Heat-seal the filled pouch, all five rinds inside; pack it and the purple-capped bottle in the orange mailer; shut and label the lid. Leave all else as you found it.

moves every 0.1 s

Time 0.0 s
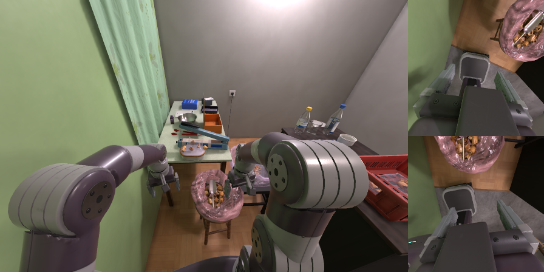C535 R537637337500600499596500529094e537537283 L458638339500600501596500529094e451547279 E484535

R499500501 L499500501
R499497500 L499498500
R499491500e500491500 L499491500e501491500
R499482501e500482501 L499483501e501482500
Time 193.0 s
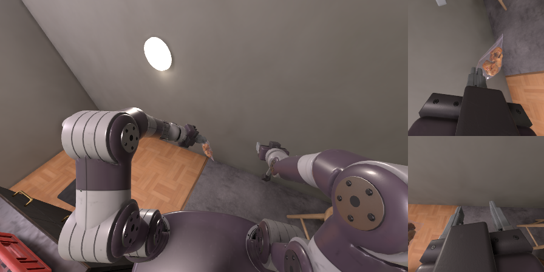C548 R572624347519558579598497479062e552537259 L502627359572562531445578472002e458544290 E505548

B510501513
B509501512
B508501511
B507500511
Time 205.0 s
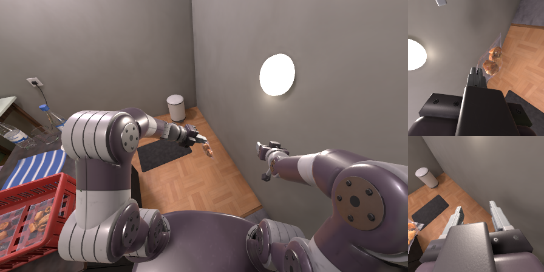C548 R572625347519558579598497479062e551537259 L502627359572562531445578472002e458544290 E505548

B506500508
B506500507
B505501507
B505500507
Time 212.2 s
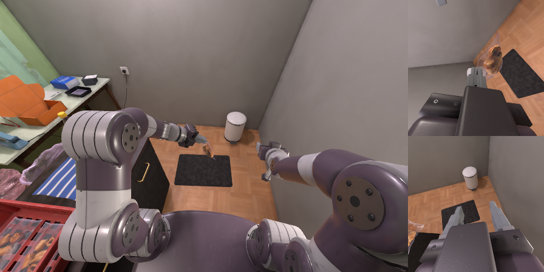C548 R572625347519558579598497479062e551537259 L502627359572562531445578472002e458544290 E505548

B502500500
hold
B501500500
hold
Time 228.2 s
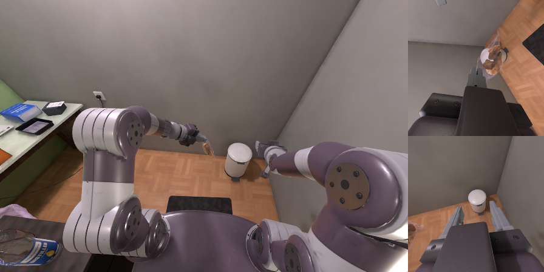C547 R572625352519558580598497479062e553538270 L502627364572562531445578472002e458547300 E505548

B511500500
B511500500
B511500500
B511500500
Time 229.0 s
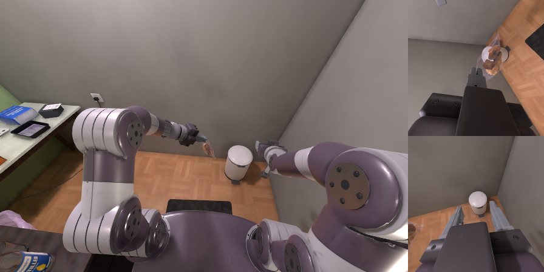C547 R572625352519558580598497479062e553538270 L502627364572562531445578472002e458546300 E505548

B507500500
B506500500
B506500500
B505500500
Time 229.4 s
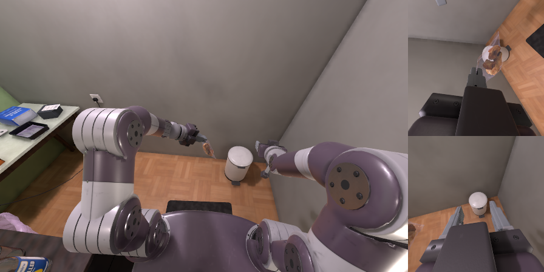C547 R572625352519558580598497479062e553538270 L502627364572562531445578472002e458546300 E505548

B503500500
B502500500
hold
hold
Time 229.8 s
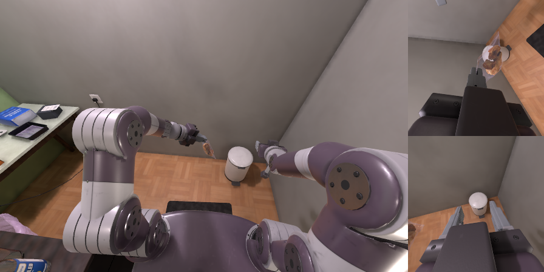C547 R572625352519558580598497479062e553538270 L502627364572562531445578472002e458546300 E505548

B501500500
hold
B503500500
B504500500
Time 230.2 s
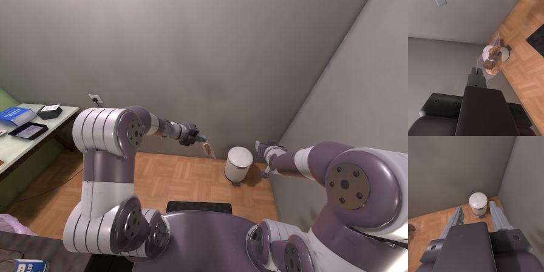C547 R572625353519558580598497479062e553538270 L502627364572562531445578472002e458547300 E505548

B504500500
B504500500
B505500500
B505500500
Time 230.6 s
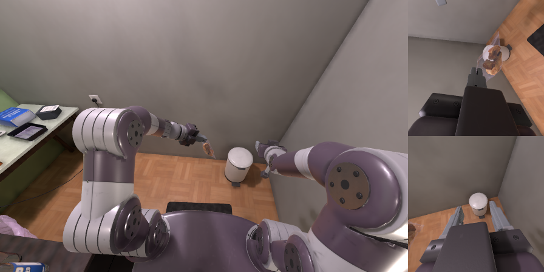C547 R572625352519558580598497479062e553538270 L502627364572562531445578472002e458547300 E505548

B505500500
B505500500
B505500500
B505500500
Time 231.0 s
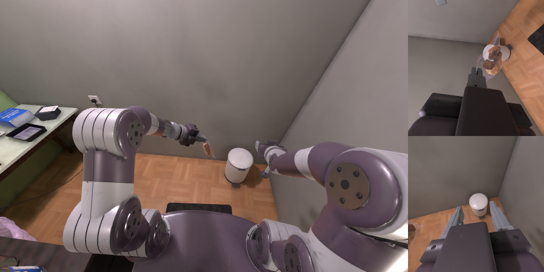C547 R572625352519558579598497479062e553538270 L502627364572562531445578472002e458547300 E505548

B505500500
B504500500
B503500500
hold
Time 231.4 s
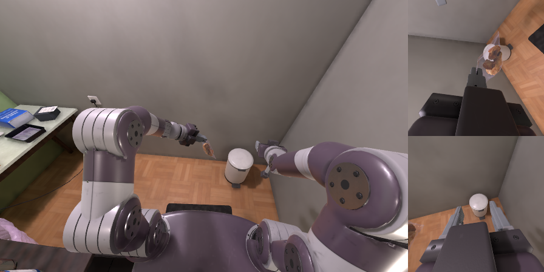C547 R572625352519558579598497479062e553538270 L502627364572562531445578472002e458547300 E505548

hold
B503500503
B512501515
B525502533
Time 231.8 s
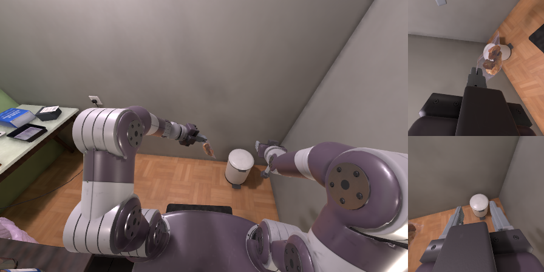C547 R572624353519557580598497479062e553538272 L502626365572562532445579472002e458547302 E505548

B537504549
B542504556
B538504552
B528503538
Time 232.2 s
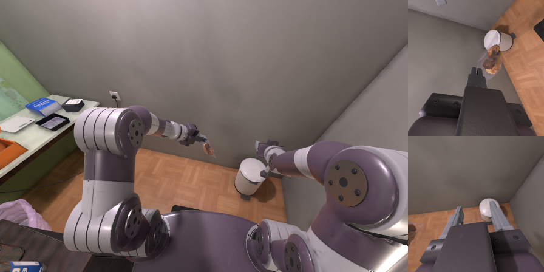C547 R572625352519558579598497479062e553538269 L502628364572562531445578472002e458547299 E505548

B514502518
B503500505
B500500501
B501500502
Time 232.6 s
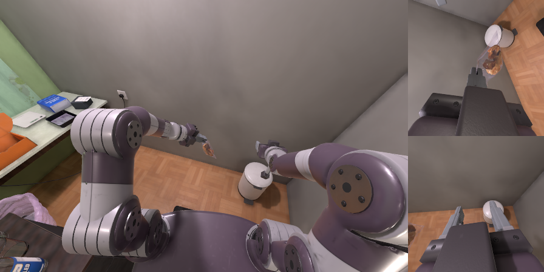C547 R572624352519557580598497479062e553538270 L502626364572562532445579472002e459546300 E505548

B503500504
B505500506
B506501508
B507501509
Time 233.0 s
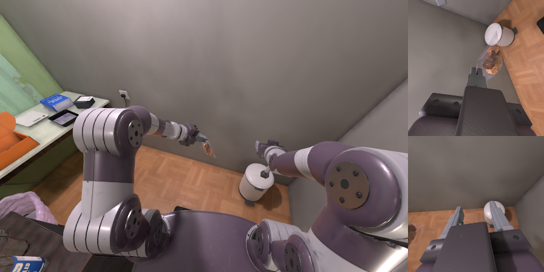C547 R572625352519558579598497479062e553538270 L502627364572562531445578472002e458547300 E505548

B507500510
B508500511
B509501512
B510501512
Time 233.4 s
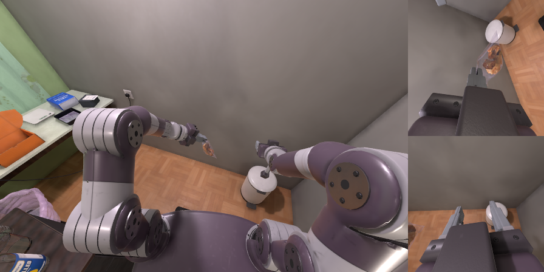C547 R572625353519558580598497479062e553538270 L502627364572562531445578472002e458547301 E505548

B510501513
B511500515
B512500516
B513500516
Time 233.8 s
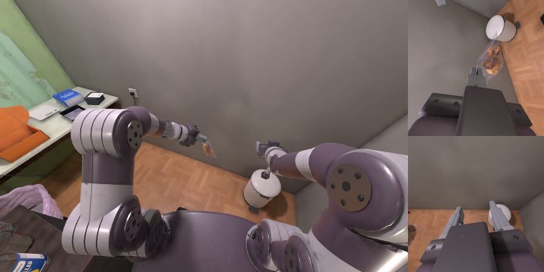C548 R574625351519558579598496479062e556538267 L504627363572562531445579472002e462546297 E505548

B513501516
B512501515
B510501514
B509501514
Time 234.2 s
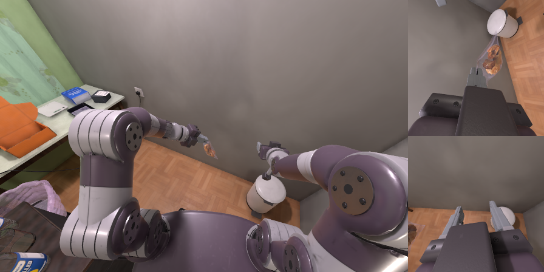C548 R574625349519558579598497479062e555538265 L505627361572562531445579472002e462546294 E505548

B509501513
B509501513
R504502502 B509501513
B509501512
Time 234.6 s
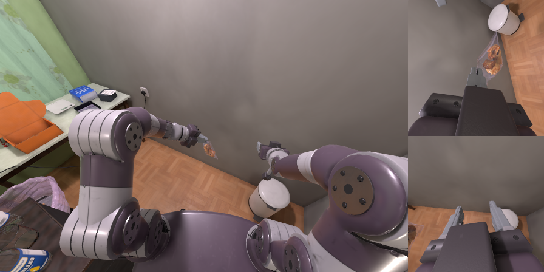C548 R574625349519558579598497479062e556538265 L505627361572562531445579472002e462546295 E505548

B509501511
R504502501 B508501510
B506500509
B505500508
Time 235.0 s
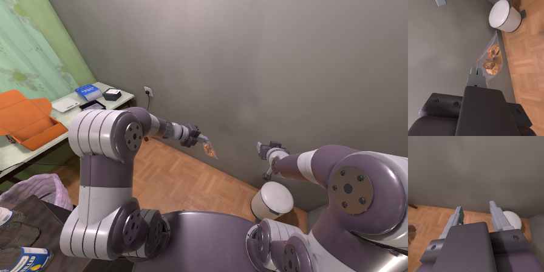C548 R575625349519558579598497479062e556538265 L505627361572562531445579472002e462546294 E505548

B505500507
B504500505
B503500503
B502500502
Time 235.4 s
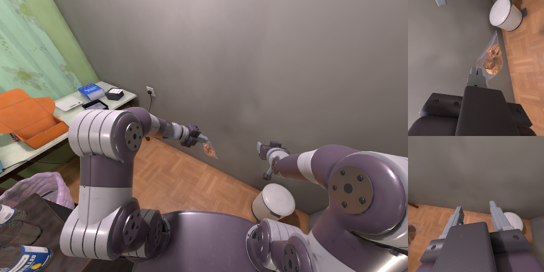C548 R575625349519558579598497479062e556538265 L505627361572562531445579472002e462546294 E505548

hold
hold
B500500501
B501501501
